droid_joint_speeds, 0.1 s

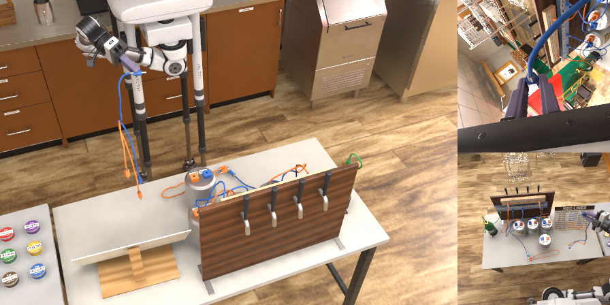R joints 94 112 -50 81 -39 70 85, 681 -237 1463, 76 51 -40, -50 7 -86, 17. Torso joints 677. Base. Camera 2066 -445 2450, -66 26 -71, 36 93 1

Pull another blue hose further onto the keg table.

[0.00, 0.00, 0.00, 0.00, 0.00, 0.00, 0.00, 1.00, 0.000, 0.000, 0.000, 0.00]
